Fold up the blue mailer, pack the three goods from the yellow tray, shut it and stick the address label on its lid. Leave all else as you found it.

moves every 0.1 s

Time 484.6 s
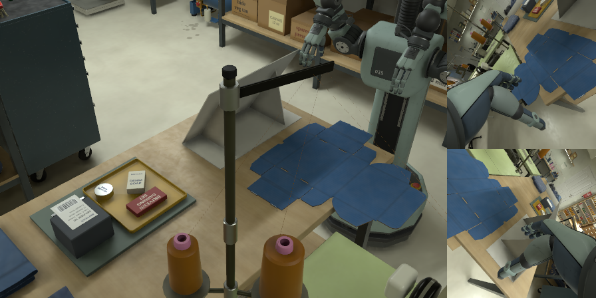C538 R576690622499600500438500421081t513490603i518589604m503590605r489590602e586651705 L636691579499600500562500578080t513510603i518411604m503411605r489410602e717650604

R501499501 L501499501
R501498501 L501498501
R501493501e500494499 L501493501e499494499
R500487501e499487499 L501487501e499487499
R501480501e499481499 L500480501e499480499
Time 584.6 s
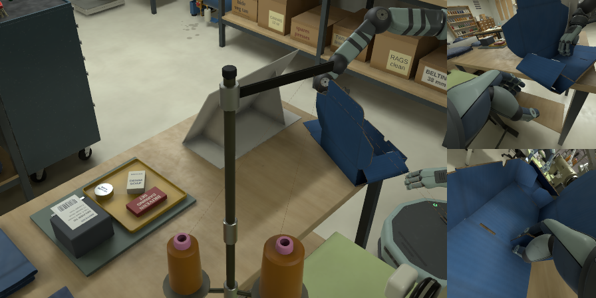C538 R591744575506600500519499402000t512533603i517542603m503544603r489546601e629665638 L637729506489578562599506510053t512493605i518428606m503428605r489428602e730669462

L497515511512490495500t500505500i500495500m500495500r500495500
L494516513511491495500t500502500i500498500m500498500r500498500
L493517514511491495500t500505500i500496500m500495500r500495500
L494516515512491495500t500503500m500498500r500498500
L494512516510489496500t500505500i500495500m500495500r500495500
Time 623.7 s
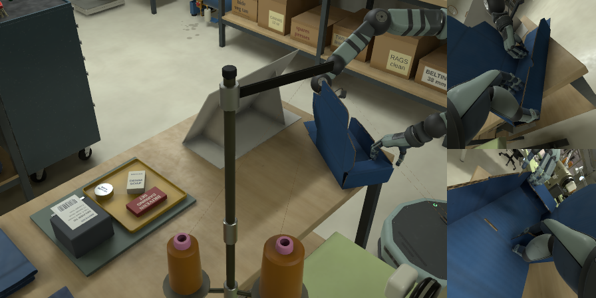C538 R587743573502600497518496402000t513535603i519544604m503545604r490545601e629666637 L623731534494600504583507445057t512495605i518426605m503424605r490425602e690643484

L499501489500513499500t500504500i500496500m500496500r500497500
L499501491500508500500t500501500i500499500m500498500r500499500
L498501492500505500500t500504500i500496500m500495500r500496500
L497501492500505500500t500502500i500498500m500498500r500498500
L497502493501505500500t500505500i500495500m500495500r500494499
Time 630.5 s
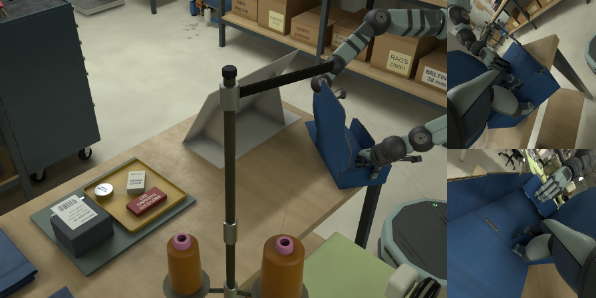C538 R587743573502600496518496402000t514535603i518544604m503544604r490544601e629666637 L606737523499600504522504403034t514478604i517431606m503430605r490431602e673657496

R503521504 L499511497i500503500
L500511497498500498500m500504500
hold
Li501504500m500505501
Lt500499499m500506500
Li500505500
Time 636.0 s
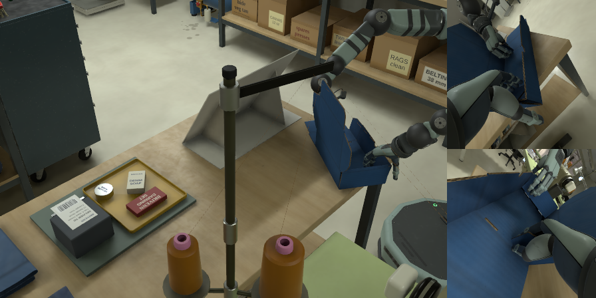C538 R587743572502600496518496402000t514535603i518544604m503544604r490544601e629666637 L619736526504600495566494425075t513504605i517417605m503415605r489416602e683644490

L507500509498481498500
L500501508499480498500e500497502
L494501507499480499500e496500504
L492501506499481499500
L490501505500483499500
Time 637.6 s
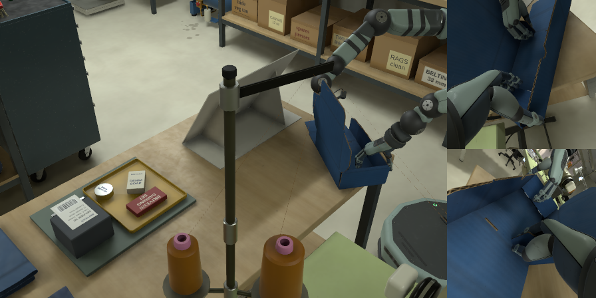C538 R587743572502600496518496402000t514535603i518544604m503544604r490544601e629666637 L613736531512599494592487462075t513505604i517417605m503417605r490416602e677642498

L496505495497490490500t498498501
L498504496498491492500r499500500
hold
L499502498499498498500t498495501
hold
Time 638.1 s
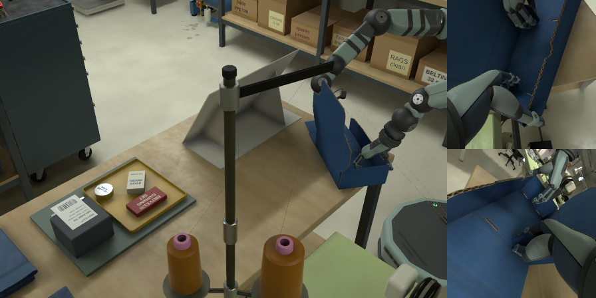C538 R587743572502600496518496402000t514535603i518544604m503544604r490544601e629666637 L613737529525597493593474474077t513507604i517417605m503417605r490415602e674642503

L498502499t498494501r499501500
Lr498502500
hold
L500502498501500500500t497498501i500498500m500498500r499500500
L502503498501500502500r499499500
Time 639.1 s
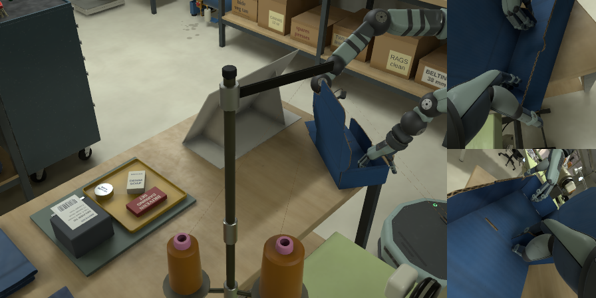C538 R587743572502600496518496402000t514535603i518544604m503544604r490544601e629666637 L615738528517598493593481468080t511507604i517413605m503412605r489409602e678641497

L501502491501519499500t502502500
L500501491500519498500r500503501
L499501491499519498500
L497501492498520497500r500504501
L494501492498520496500
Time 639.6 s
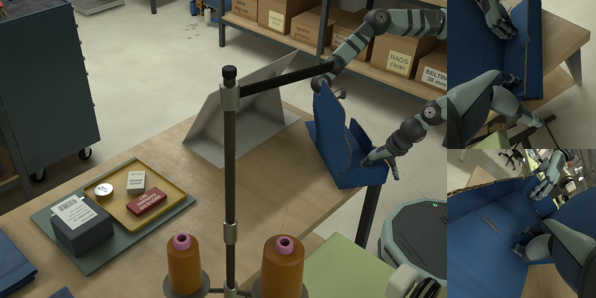C538 R587743572502600496518496402000t514535603i518544604m503544604r490544601e629666637 L616738523516598486576479438080t513508604i517413605m503412605r489410602e678642496

L491501493497519496500
L489502493496518496500r500503500
L487502493496518496500r500502500
L486501492496519497500
L486501493496519497500
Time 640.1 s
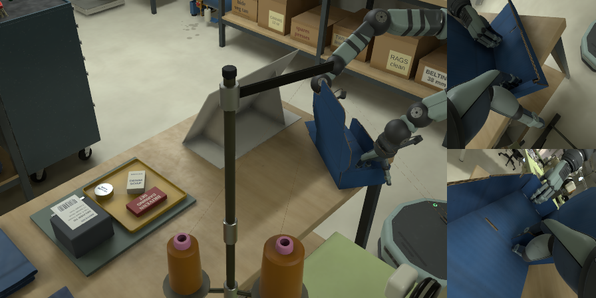C538 R587743572502600496518496402000t514535603i518544604m503544604r490544601e629666637 L611738519516596476552471420080t513509604i517413605m503412605r490413602e672646504

L485502494495519497500
L484502494495519498500r499500500
L484502493495519498500
L487502495497515498500
L493502497498508499500
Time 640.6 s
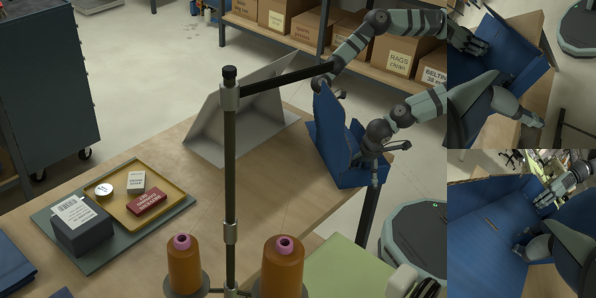C538 R587743572502600496518496402000t514535603i518544604m503544604r490544601e629666637 L603738516508593463519462409080t513509604i517413605m503412605r489412602e666653514

Lm500501500
L499501499
hold
Li501500500
L499502498m501501500
L499501496
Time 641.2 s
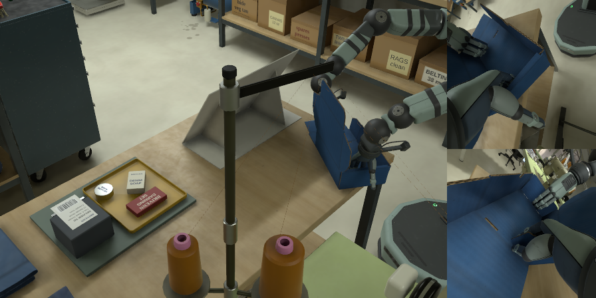C538 R587743572502600496518496402000t514535603i518544604m503544604r490544601e629666637 L603738515507592462517462409080t513509604i518413605m504412605r489412602e665654514

L500501495m500502500
L500501496
L500501496
L500501495i499501500r501500500
L500501494
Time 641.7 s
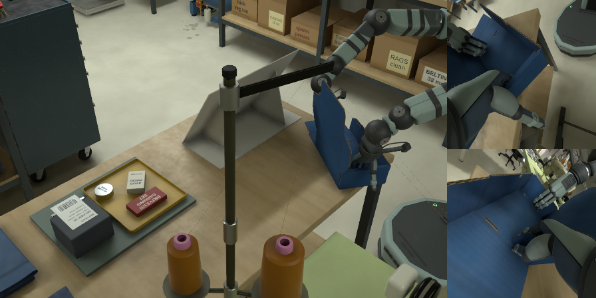C538 R587743572502600496518495402000t514535603i518544604m503544604r490544601e629666637 L603738514507592463517462409080t513509604i518412604m504411605r489412602e665654514

L500501494
L500501493i500502501m500504501
L500500492
L500500492i500503501m500505501
L500500493
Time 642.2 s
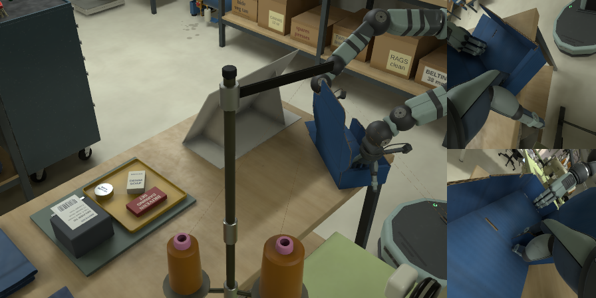C538 R587743572502600496518495402000t514535603i518544604m503544604r490544601e629666637 L603738513507592463517462409080t513509604i518410604m503410605r490411602e666654513

L500500493i500505501m500507500
L500500492m500507501r500503501
L500500492i499506502m500508501
hold
L500501493i499508503m500510501r500504501
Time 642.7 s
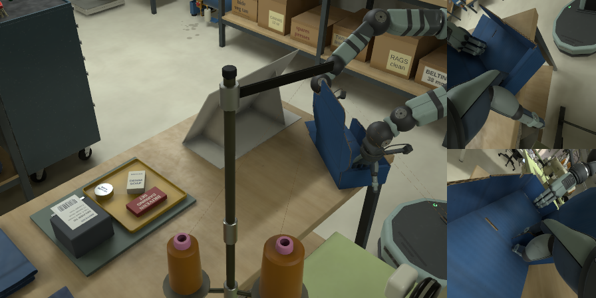C538 R587743572502600495519495402000t514535603i518544604m503544604r490544601e629666637 L603738512507593463516462409080t513509604i517409604m503409605r490410602e666654512

Li500509503
L500501499500500500500i500509503m500510501r500505501
L500501498500499500500i500510503m500510501
Lm500509501
Lm500508501
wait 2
Lt500498501i500506502
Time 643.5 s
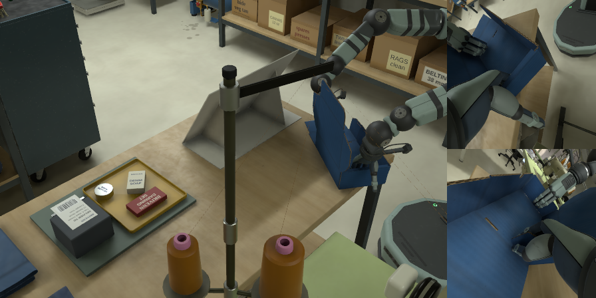C538 R587743572502600496518495402000t514535603i518544604m503544604r490544601e629666637 L603738513507593463517462409080t513509604i517413605m503413605r489413602e666654513

L499502496501498500500t500494501i500503501m500503500r500501500
L499502497503497501500t500488503i500506502m500504501
L499503498504497501500t500476503i500512503m500507501r500503501
L499503499505498501500t501474501i500515503m500509501r500504501
L499503499505498501500t501470497i499520503m500511500r500505501
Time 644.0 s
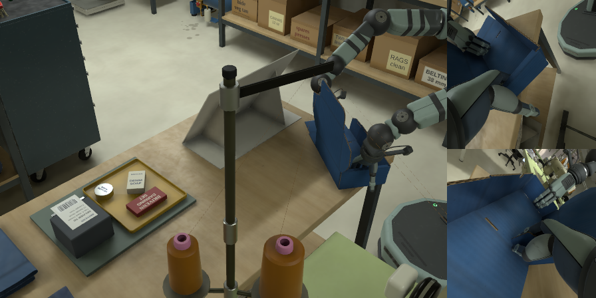C538 R587743572502600496518495402000t514535603i518544604m503544604r490544601e629666637 L603739513507594468520467408062t513491607i518416606m503415606r490415603e666655510

L499503498505499502500r500503500
L500503498505499502500t499520499i500503500m500512500r500514499
L500503497505499501500t499520500i500510498m500514499
L500503498505500501500t499519499i500507496m500511499r500505500
L499503498505500501500t500506498i500509495m500511498r500506499
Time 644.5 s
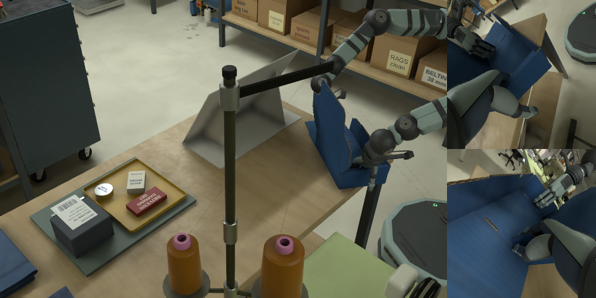C538 R587743572502600496518495402000t514535603i518544604m503544604r490544601e629666637 L603740515505597478521477405051t512490605i518426605m503426606r489425602e668657506

L500503498505499501500m501510498
L500502498505499501500i500503500m500503499r500500499
L500502498505499501500t500499500i500503502m500501500r500501500
L499502499505500501500t500492500i500506502m500503500
L499502501506500501500t501480498i500513501m500507500r500503500
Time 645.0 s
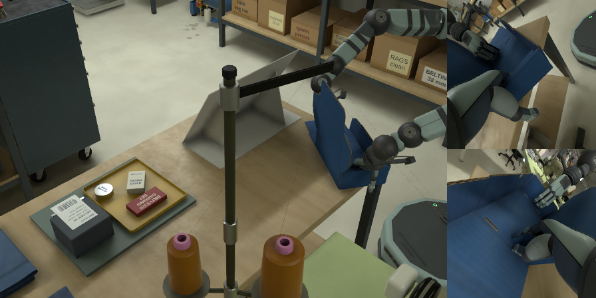C538 R587743572502600496518496402000t514535603i518544604m503544604r490544601e629666637 L603741515503599486522486403048t513490604i518429604m503428605r489427602e669659503

L499502501506500501500t502477496i500515499m500507499r500504500
L499503501506500501500t502474492i500518497m500509498r500505500
L500503501506500501500i499517497r500505500
L500502500506499501500t501492497i499514497r500505500
L500502499507499501500t500503502i500509498m500501500r500504500
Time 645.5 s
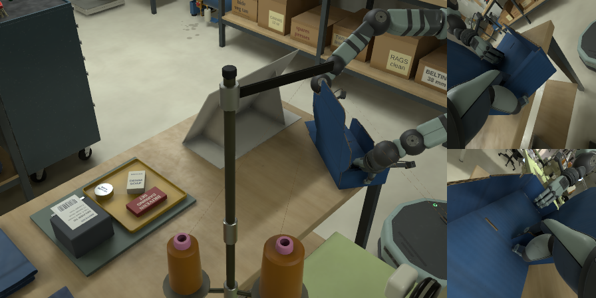C538 R587743572502600496518495402000t514535603i518544604m503544604r490544601e629666637 L603742518501600497522497402008t515460597i517440604m503438603r489434602e670663500

L500502499507500502500t500499500i500512497m500501500r500505500
L500501500507500502500t501495498i500512497m500502500
L500502501508500501500t502484492i500522493m501513498r500505499
L499502501508499501500r500505499
L499502502508499502500t502484491i500521493m500510498
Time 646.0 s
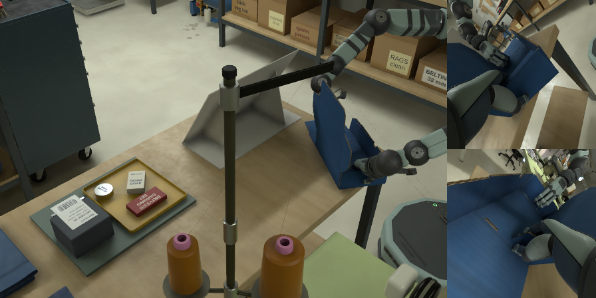C538 R587743572502600496518496402000t514535603i518544604m503544604r490544601e629666637 L603742518498599510522510403003t515460599i518445604m504443604r489441601e672668496

L500502502508499502500t502482490i499521493m500509498r500503500
L500502502509499502500t502481489
L500502502510500502500t502480488m500509497r501503500
L500503502512500502500
L500503502512500502500
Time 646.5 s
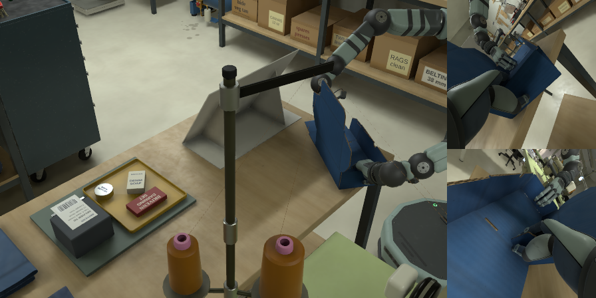C538 R587743572502600496518496402000t514535603i518544604m503544604r490544601e629666637 L602742519494597524523525406003t515462600i519447605m503445604r490443602e674675493

L500503501508500502500
Lt504478487m500506498r500503500
hold
hold
L500503501
Lm501506497r500503499
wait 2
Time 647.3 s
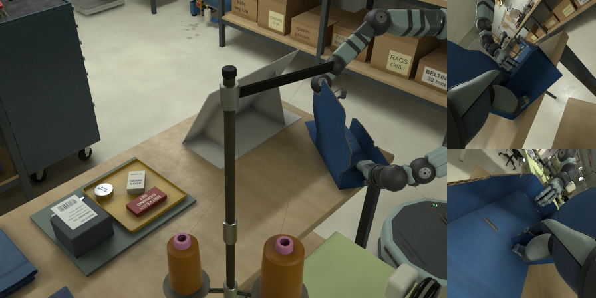C538 R587743572502600496518496402000t514535603i518544604m503544604r490544601e629666637 L602742519492595530523531408003t515464600i519449604m504447604r490445602e674677493

L500505501
L500507501
L500510501
L500513501
L500516501t502478488i497518492m500507496r500504499
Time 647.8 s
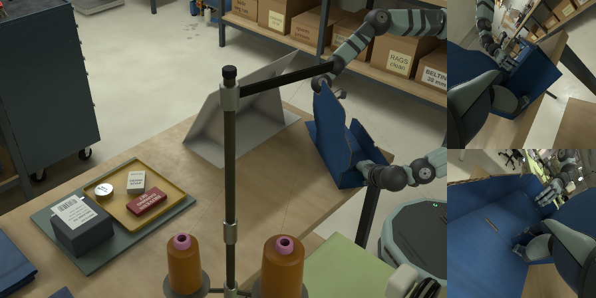C538 R587743572502600496518496402000t514535603i518544604m503544604r490544601e629666637 L602742519492595530523531408003t515464600i519449604m504447604r490445602e674678493

L500518501
R503522504 L500519500
R502523504 L500519500
L499520500
R502524504
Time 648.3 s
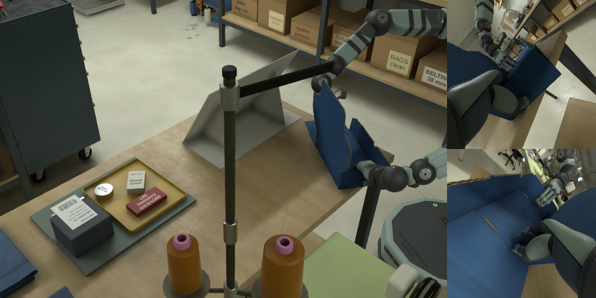C538 R587743572501600495518495402000t514535603i518544604m503544604r490544601e629666636 L602742519491595530522531408003t513464600i513449603m503448603r490446602e674679494

hold
L499520500
hold
hold
hold
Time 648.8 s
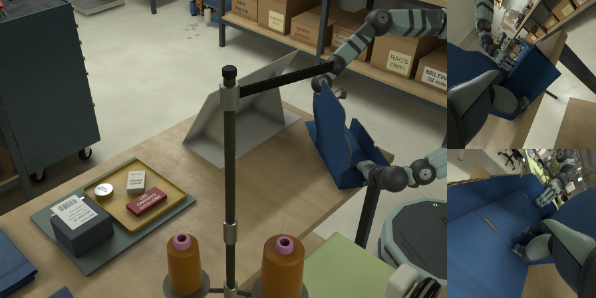C538 R587743572501600495518495402000t514535603i518544604m503544604r490544601e629667636 L602742519491595530522531408003t513465600i514449603m503448603r490446602e674680494

hold
Lt503483492i503514496m500504499
L500521500t502487495i503511497m500503499r500502500
Lt501490497i502509498m500502500
L500521500t501492498i501508498m500501500
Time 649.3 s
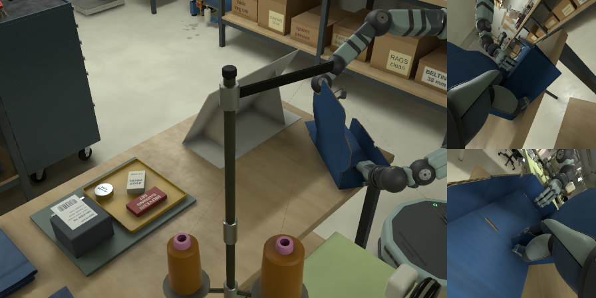C538 R587743572501600495518495402000t514535603i518544604m503544604r490544601e629667636 L602743519490595530522532408005t514466601i517449604m503448604r490446602e674680494

R502524504 L500521500503500498500t501494498i500507498
L501521499t501494499i500506499
L501521499t500494499i500505499m500499500
Lt500494499
Li500504499
hold
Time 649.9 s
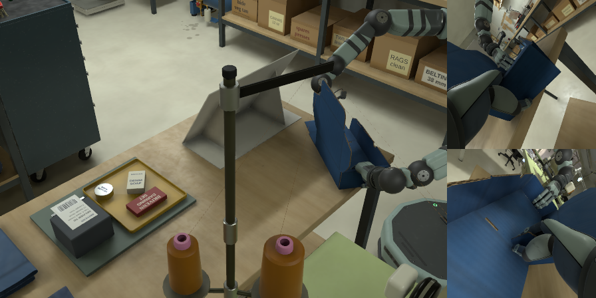C538 R587743572502600495518495402000t514535603i518544604m503544604r490544601e629666636 L602744520491595530522532408009t513470603i518450604m503447604r490446602e673681495

Lt501493497
hold
Lt501494498i500503499
L502513498t500497500i500501500r500501500
L502506500t500500501i500499500r500499500
L502503500m500499500
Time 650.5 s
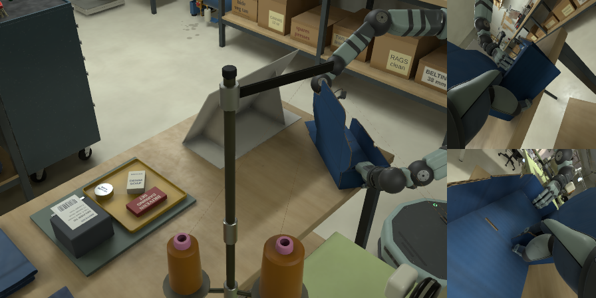C538 R587743572502600495518495402000t514535603i518544604m503544604r490544601e629666637 L602744520491595530522532408010t512472603i518450604m503447604r490446602e674680494

L501503500t501500500i500499500r500499500
L500493500499500498500t501500499i500499500m500498500r500499500
R503522504 L499478500493500497500r500499500
L498464500489500496500m500499500
L498460499486499495500t500503501i500498501r500498500
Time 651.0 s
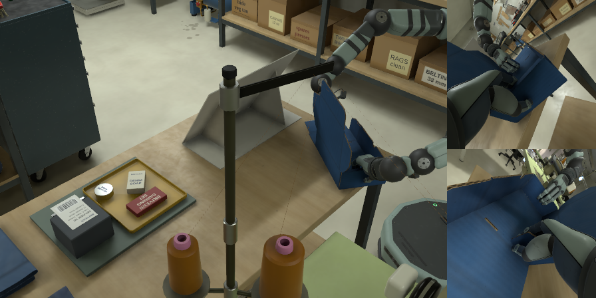C538 R587743572502600496518496402000t514535603i518544604m503544604r490544601e629666637 L602738520495597525523525406013t513472603i518448604m503445604r490444602e674669493

L499467495486499495500t500504501i500497501m500499501
L500478489486500496500t500505501i500496501
R503522504 L501494489489501496500m500499501
L500507494
L499515498i500499500m500499500
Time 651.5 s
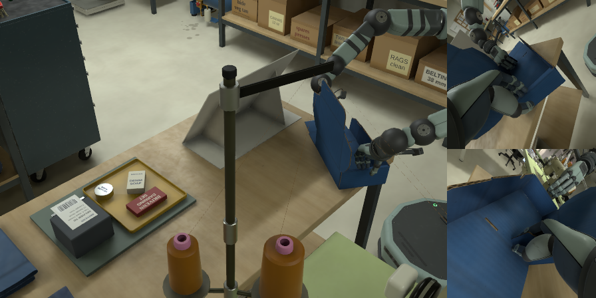C538 R587743572502600496518496402000t514535603i518544604m503544604r490544601e629666637 L603727516502600503524502403021t513477604i518444605m503444605r490443602e673656497

L498517500t500501501
L499518500i500498501
L499518499m500498501
L499507498499499499500i500496502
R503523504 L499491497i499495503
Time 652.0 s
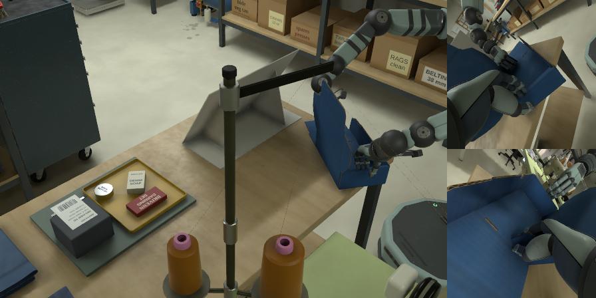C538 R587743572502600496518495402000t514535603i518544604m503544604r490544601e629666637 L603727516501600504524503403020t513478605i518446604m503444604r490443602e673657497

L499484498i499495503m500497502
L498487500i500499501m500499501
R503522505 Li500501499m500501500
Li500502499m500501499
R503521504t503527485i498484492m501495497 Lt500499500i500502499m500502499r500501500
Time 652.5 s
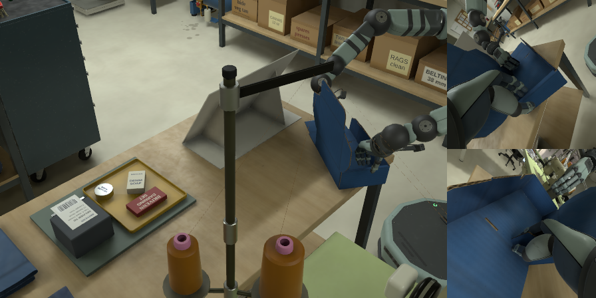C538 R587743572502600496518496402000t514535603i518544604m503544604r490544601e629666637 L603723516502600503525502403023t513478605i517443606m503443606r490443602e674653497

R503519504t501514495i499492497m500497499r500499500 L503500511501497500500t500503500i500498500m500498500r500497500
R503517504t501500500i501500500m499500500r500501500 L510500527502491501500i500497500m500497500
R502513504t500499500i501501500m500501500 L516499538503487502500
R503510505m501500500 L519499542503486503500i500498500m500498500r500498500e519478488
R503507504m501500500 L519499543503486503500t500502500i500498500m500498500r500498500e516484490
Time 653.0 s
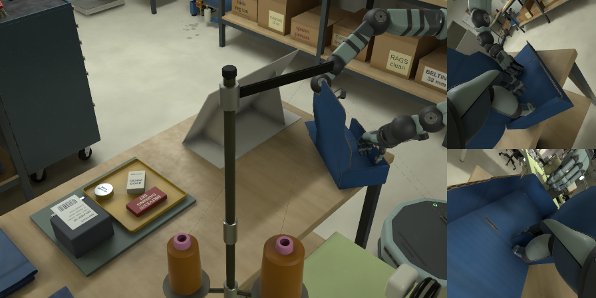C538 R587744572503600497518496402000t514534603i519545604m503545604r490545601e629665637 L609723529498600506539506408028t512481605i517440606m503440605r490440602e680644493

R503504504t500498500i500501500m500501500r500502500 L520499543503487502500t500505500i500495500m500495500r500495500e511488494
R503501504t500494500i500506500m499506500r500505500 L515499533502490502500t500508500i500492500m500492500r500492500e506493497
R503498504t499492502i500507501m499508501r500506501 L508499516501495501500t500511500i500490500m500490500r500490500e502498499
R502491502t499491502i499507501r500505501 L503500504t500511500i500489500m500489500r500489500
R501482500m500504501r500505501 Lt500511500i500490500m500489500r500490500
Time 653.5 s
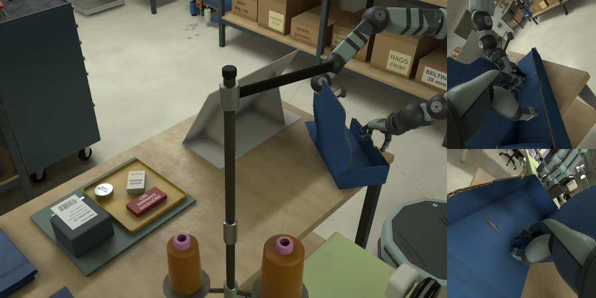C538 R588742574504600498518497402013t513526604i519552605m503552605r490551602e629663638 L614722542495599509552510415051t512492605i517428606m503429605r490428602e684640491

R501473499t500495500i499504500m501504500r499506500 Lm500493500r500493500
R501466499t500497500i500504500m501504500r499505500
R503465504500503499500i500503500r500504500
R506468512500507497500t500498500i500502500m500502500
R509477521500512495500t500496500i500503500m500503500r500504500
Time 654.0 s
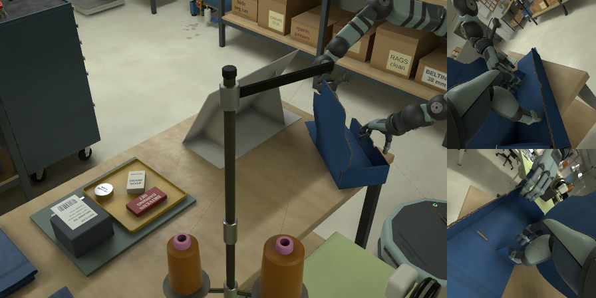C538 R589726575505600498514497401023t513522604i518557605m504557605r490558602e631652643 L614722542495599509552510415065t512500605i517422606m503422605r489421602e684640491

R512485528500516494500i500503500m500503500
R514491532500518493500t500497500i500503500m500503500r500503500
R515492533501519492500i500502500m500503500r500502500
R515493532501519492500t500496500i500503500m500504500r500503500e512500537
R515493531500518493500t500493500i500506500m500506500r500506500
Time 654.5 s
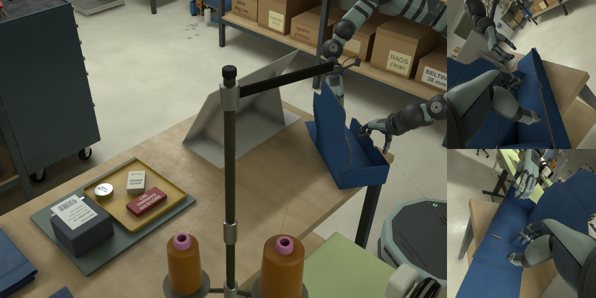C538 R596721591516599495482498402032t513517604i518562605m503562605r490562602e637648664 L614722542495599509552510415065t512500605i517422606m503422605r489421602e684640491

R511495524500514495500i500506500m500506500r500506500
R506497512
hold
hold
hold
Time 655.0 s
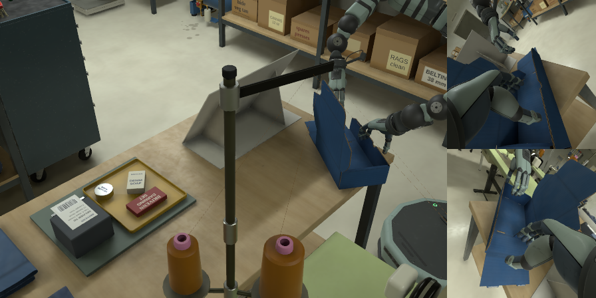C538 R599720597520598492470499405044t513511604i518567605m503568605r490568602e641648672 L614722542495599509552510415065t512500605i517422606m503422605r489421602e684640491

hold
R502499500500500500500
R503498501 L503499501
R503498501 L504499500
hold
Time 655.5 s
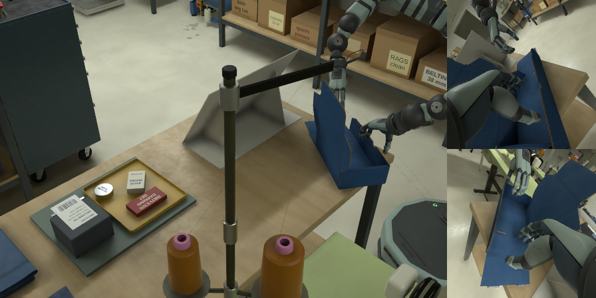C538 R599719597520598492470499405044t513511604i518567605m503568605r490568602e641648672 L615722542495599509551510415065t512500605i517422606m503422605r489421602e684640491

R502499500 L501499499
hold
hold
B502504496
B507515485
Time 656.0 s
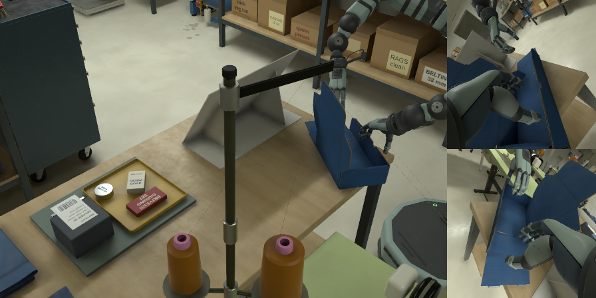C538 R599719597520598492469499405044t513511604i518567605m503568605r490568602e641648672 L615722542495600509551510415065t512500605i517422606m503422605r489421602e684640491

B514530471
B520541460
B521543458
B518536465
B511523478
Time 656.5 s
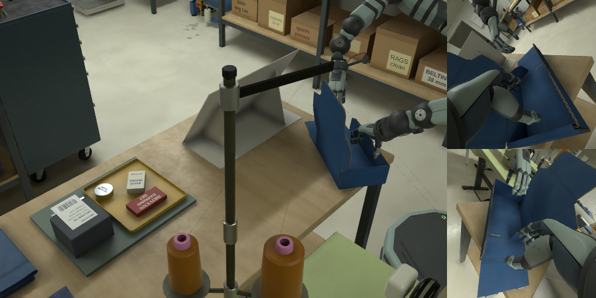C538 R597719592519598491458499409044t513511604i518567605m503568605r490568602e648648663 L605723536496599510540511409065t512500605i517422606m503422605r489421602e668640478

L503497507
hold
hold
hold
hold
